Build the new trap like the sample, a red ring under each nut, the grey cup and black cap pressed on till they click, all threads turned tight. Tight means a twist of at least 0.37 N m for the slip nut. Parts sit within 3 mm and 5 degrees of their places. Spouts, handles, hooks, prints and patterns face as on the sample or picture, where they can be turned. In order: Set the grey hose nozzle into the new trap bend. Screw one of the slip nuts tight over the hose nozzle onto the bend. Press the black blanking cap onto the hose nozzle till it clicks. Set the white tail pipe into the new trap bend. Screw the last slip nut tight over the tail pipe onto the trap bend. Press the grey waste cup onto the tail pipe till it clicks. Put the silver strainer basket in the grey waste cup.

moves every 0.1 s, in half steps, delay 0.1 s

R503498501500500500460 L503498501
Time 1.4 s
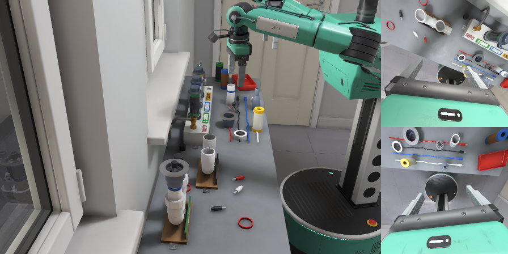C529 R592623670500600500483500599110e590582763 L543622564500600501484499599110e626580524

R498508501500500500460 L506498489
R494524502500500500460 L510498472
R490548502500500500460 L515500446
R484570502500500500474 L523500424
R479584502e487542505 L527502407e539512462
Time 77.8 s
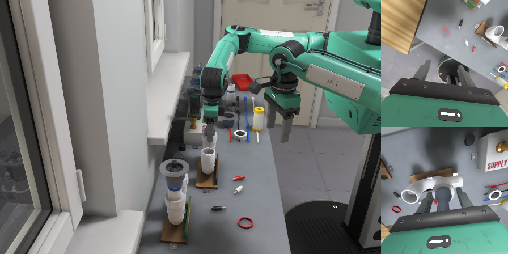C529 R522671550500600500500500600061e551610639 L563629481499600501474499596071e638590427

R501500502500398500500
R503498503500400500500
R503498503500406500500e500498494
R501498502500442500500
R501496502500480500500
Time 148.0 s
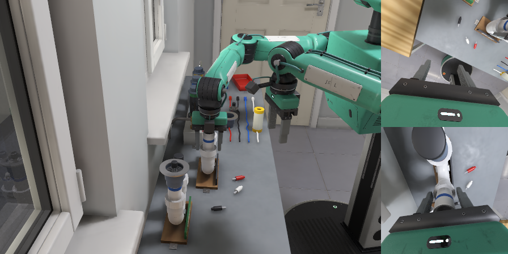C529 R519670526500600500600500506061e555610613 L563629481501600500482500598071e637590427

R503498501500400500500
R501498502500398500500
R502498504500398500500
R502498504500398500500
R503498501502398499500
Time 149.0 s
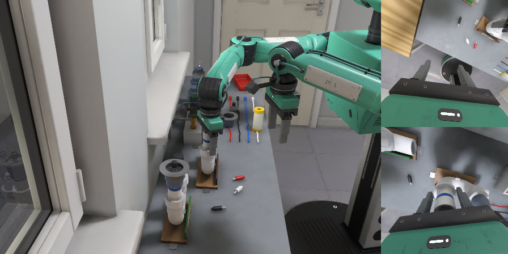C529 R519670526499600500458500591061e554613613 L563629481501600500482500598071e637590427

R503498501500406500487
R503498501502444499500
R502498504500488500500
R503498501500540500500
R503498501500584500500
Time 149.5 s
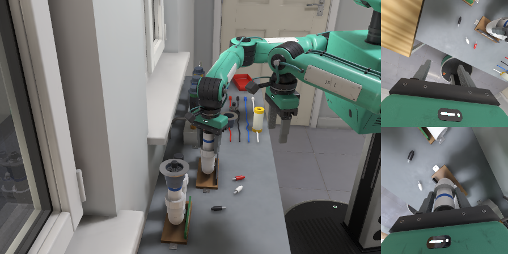C529 R519670526500600500420500560054e554614614 L563629481501600500482500598071e637590427

R503498501498600501493e501492493
R503498501498602501500
R503498503498602501504
R503498503498602501500
R503498503498602501500
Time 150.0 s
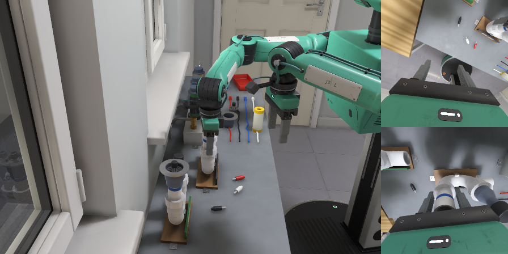C529 R519670526500600500502500600054e554612613 L563630481501600500482500598071e637590427

R503498503498602501500
R503498503498602501500
R503498503499602503500
R503498503499602503500
R503498503499600503500
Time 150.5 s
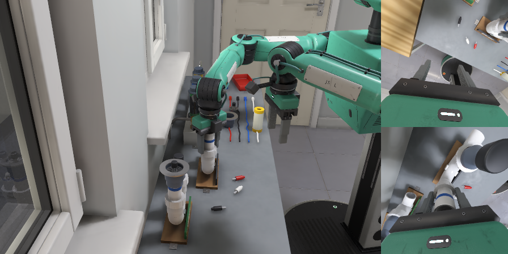C529 R519670526500600501584499554054e555611613 L563630481501600500482500598071e637590427

R503498503499602503500
R503498503499602503500
R503498503499602503500
R503498503499602503500
R503498503501600502500
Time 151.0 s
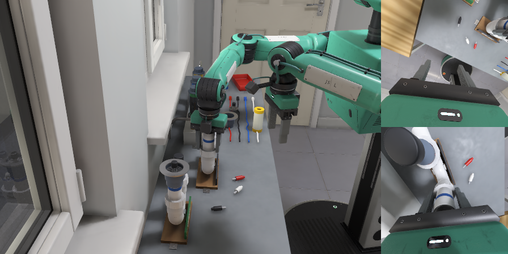C529 R519671526501600500592499461054e555610613 L563629481501600500482500598071e637590427

R503498503501602502500
R503498503502602504500
R503498503501600502500
R503498503503602501500
R503498503503602501500
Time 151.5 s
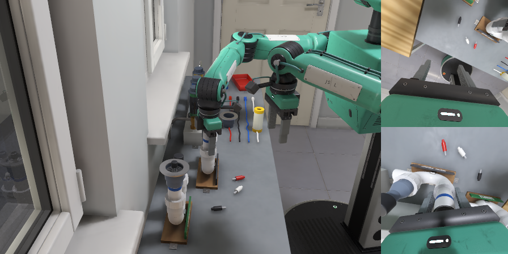C529 R519671526501600499520499402054e555609613 L563629481501600500482500598071e637590427

R503498503503602501500
R503498503503602501500e505488487
R503498503502602499500
R503498503502594499500
R503498503502560499500
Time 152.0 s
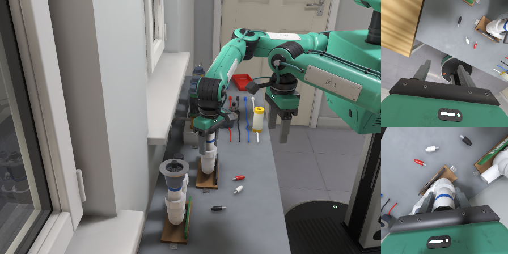C529 R519671526500600499430499428054e555606613 L563629481501600500482500598071e637590427

hold
hold
hold
R503498503500542500500
R503498503500586500500
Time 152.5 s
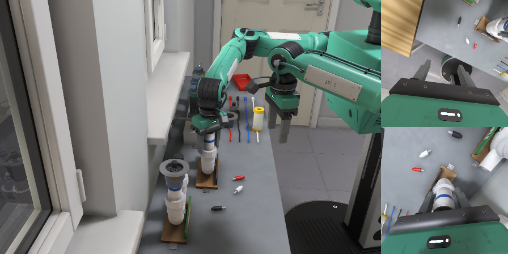C529 R519671526500600499416499445054e555605613 L563629481501600500482500598071e637590427

R503498503500600500500
R503498503500594500500
R503498503500560500500
hold
hold
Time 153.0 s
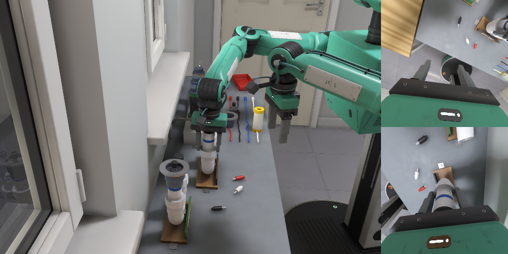C529 R519671526500600500401500515054e556603612 L563629481501600500482500598071e637590427

hold
R503498503500498500510
R503498503500490500507
R502498504500456500500
R499498503500418500500
R501498502500400500500
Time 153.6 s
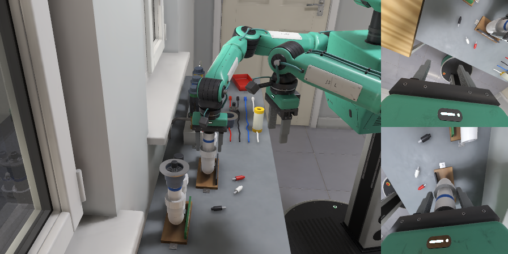C529 R520671526500600500400500501061e556604612 L563629481500600500482500598071e637590427

R502498504500398500500
R502498504500398500500
R501498502500398500500
R503498501500400500500
R503498501500400500500
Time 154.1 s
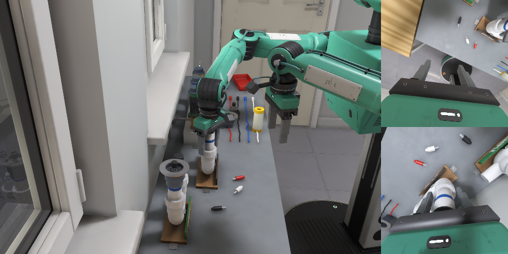C529 R519671526500600500443500418061e555607613 L563629481501600500482500598071e637590427

R502498504500398500500
R502498504500398500500
R503498503500398500500
R503498501500398500500
R503498501500398500500
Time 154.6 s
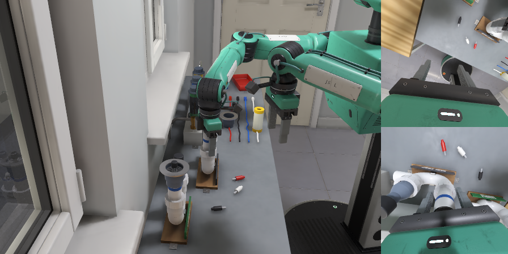C529 R519671526500600500535500406061e555609613 L563629481501600500482500598071e637590427

R503498501500398500500
R502498504502398499500
R502498504502398499500
R503498501500400500500
R503498501499398498500
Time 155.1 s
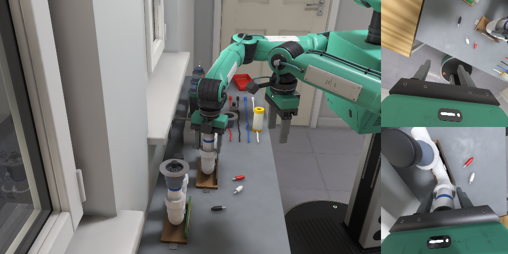C529 R519671526500600501597500477061e555611613 L563629481501600500482500598071e637590427

R501498502499398498500
R501498502500398500500
R502498504500398500500
R503498503500398500500
R503498503500398500500
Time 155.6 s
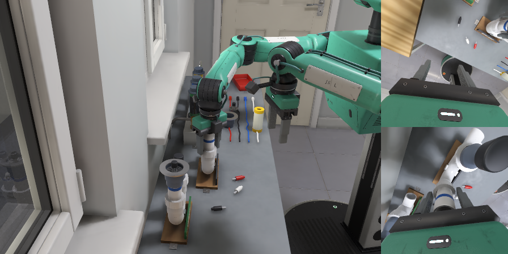C529 R519671526500600500574500568061e554612613 L563629481501600500482500598071e637590427

R501498502500400500500
R501498502500398500500
R503498501502398499500
R503498503502398499500
R502498504500398500500
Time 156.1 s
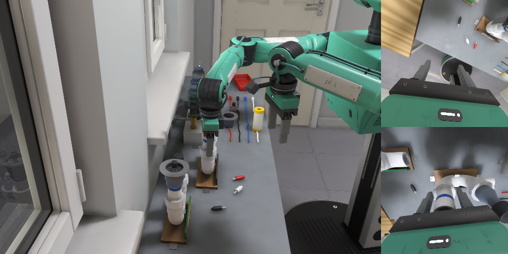C529 R519671526500600500485500599061e554613613 L563629481501600500482500598071e637590427

R502498504500400500500
R503496501500406500500
R503496501500440500500
hold
hold
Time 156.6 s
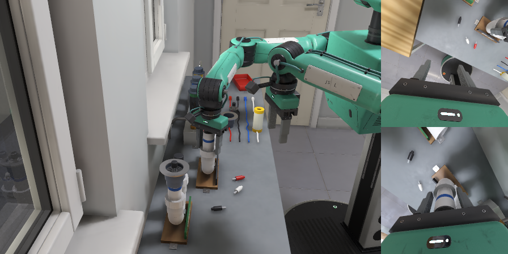C529 R519671526499600500417500556061e554614614 L563629481501600500482500598071e637590427

hold
R501498502500502500487
R501498502500510500500
R503498501500546500500
R503498503500586500500
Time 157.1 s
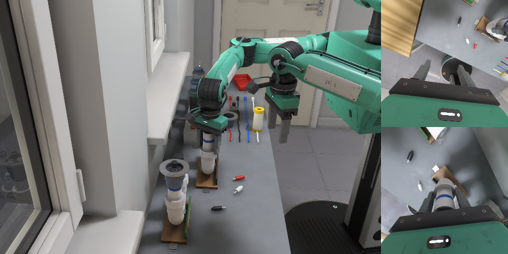C529 R519671526499600500421500561054e554614613 L563629481501600500482500598071e637590427

R503498503498604501500e500494496
R503498503498608501493
R503498503500608500504
R503498503500608500500
R503498503498610501500
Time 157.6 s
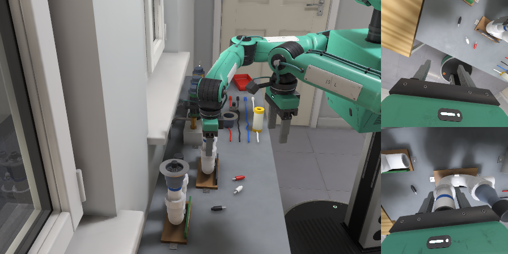C529 R519671526500600500508500600054e554612613 L563630481501600500482500598071e637590427

R503498503498610501500
R503498503498608501500
R503498503498608501500
R503498503499608503500
R503498503499608503500
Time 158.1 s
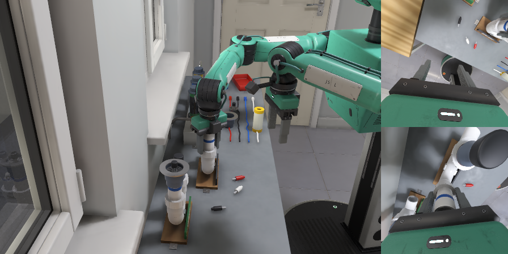C529 R519671526501600501590499544054e554612613 L563630481501600500482500598071e637590427

R503498503499608503500
R503498503499608503500e501492493
R503498503500608504500
R503498503500608504500
R503498503502608504500
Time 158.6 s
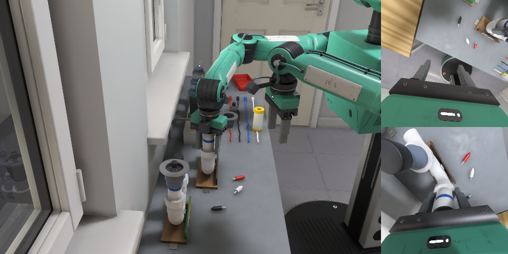C529 R519671526501600500584499445054e555610613 L563630481501600500482500598071e637590427

R503498503501608502500
R503498503501608502500
R503498503503608501500
R503498503503608501500
R503498503503606501500
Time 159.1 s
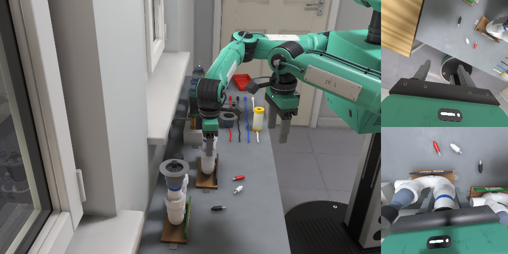C529 R519671526501600499496499400054e555609613 L563629481501600500482500598071e637590427

R503498503503588501500
R503498503502566499500
R503498503502558499500
R503498503502558499500
R503498503502558499500
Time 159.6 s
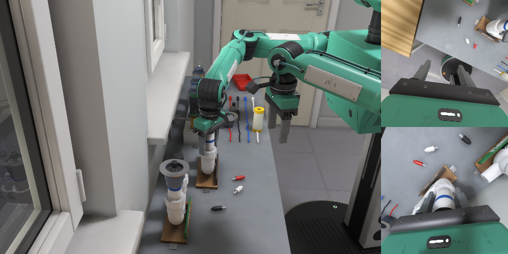C529 R519671526500600499431499428054e555607613 L563629481501600500482500598071e637590427

R503498503500556500500
R503498503500556500500
R503498503499554498500
R503498503499542498500
R503498503500528500500
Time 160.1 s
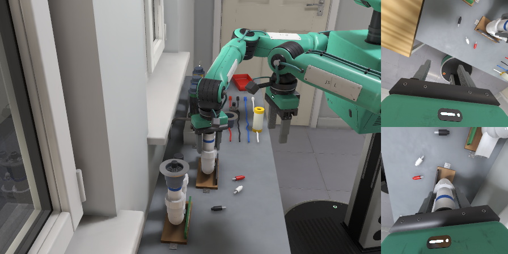C529 R519672526500600499404500471054e555606613 L563629481501600500482500598071e637590427

R503498503500520500500
R503498503500520500500
R503498503500520500500
R503498503500520500500
R503498503500520500500
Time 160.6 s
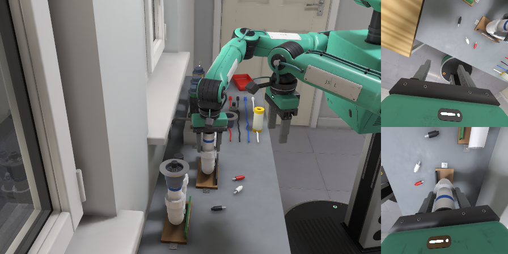C529 R519672526500600500400500490054e555605612 L563629481501600500482500598071e637590427

R503498503500520500500
R503498503500520500500
R502498504500520500500
R502498506500522500500
R502498504500496500500
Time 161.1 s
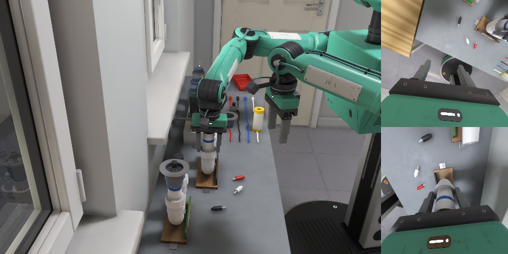C529 R519672526500600500400500505054e555605612 L563630481501600500482500598071e637590427

hold
hold
hold
hold
hold
R502498506500516500500
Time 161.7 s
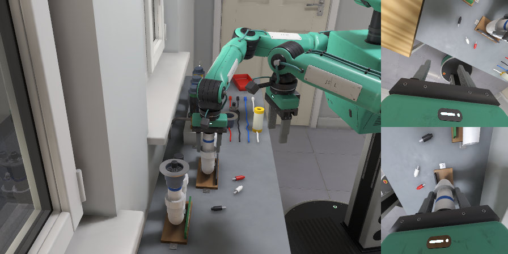C529 R519672526499600500400499503053e556605612 L563629481500600500482500598071e637590427

R502498506500530500500
R502498506500522500500
hold
hold
hold
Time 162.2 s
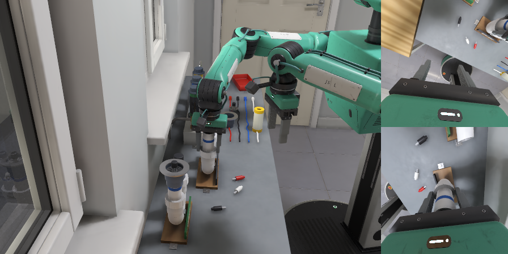C529 R519672526499600500401499514054e556605612 L563629481501600500482500598071e637590427

R503498503500506500513
hold
hold
hold
hold
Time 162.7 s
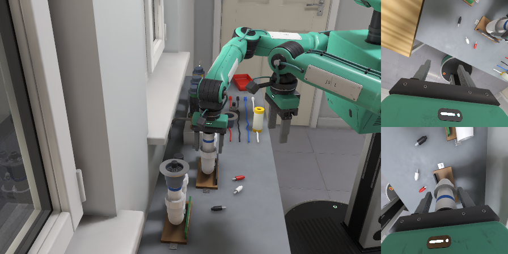C529 R519672526499600500401499517067e556604612 L563629481500600500482500598071e637590427

hold
R501476502
R501452502
R502424504
R502402504
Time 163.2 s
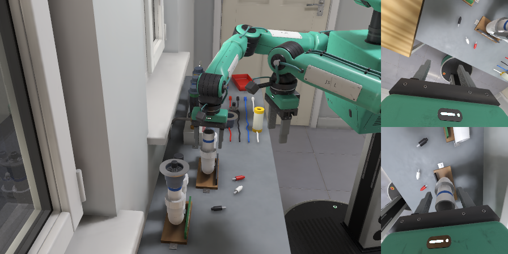C529 R519665526500600500401500517067e556602612 L563629481501600500482500598071e637590427

R504390509
R508394518
R512418539500498500500
R518448560500492500535
R522482580499480498500
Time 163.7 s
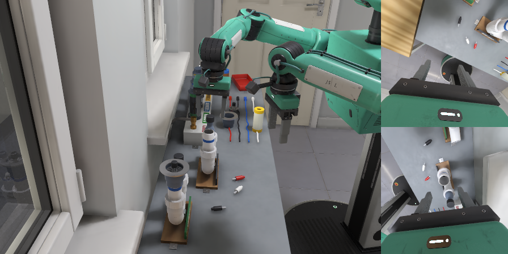C529 R521639532499600500401499516067e558588616 L563629481500600500482500598071e637590427

R527510593499472498500
R529528601499472498500
R529536603502474499500
R531540602502474499500
R531540602499474498500
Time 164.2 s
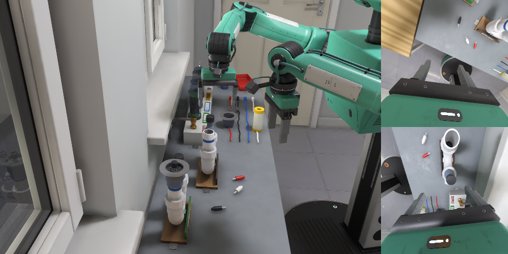C529 R528644558499600500400499491102e555588645 L563629481501600500482500598071e637590427

R529540603499476498500
R529540603501476497500
R529540603502476499500
R531538602502476499500
R531538602499476498500
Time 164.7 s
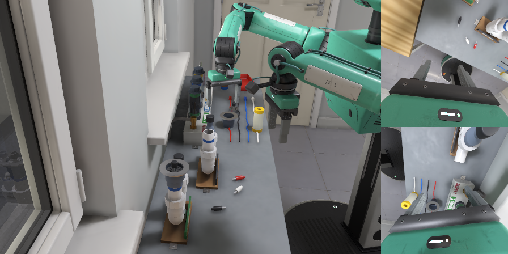C529 R535656586499600500405499468102e559594673 L563629481501600500482500598071e637590427

R529538603499476498500
R529538603502476499500e545524588
R530538600502476499500e550524585
R530538600500476500500e559526586
R528540599500476500500
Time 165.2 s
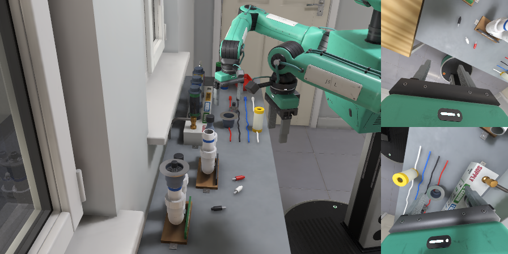C529 R543667614500600500415500447102e571602699 L563629481501600500482500598071e637590427

R524542579500480500500
R519548557501486497500
R508548531502492499500
R505542511
R503522501
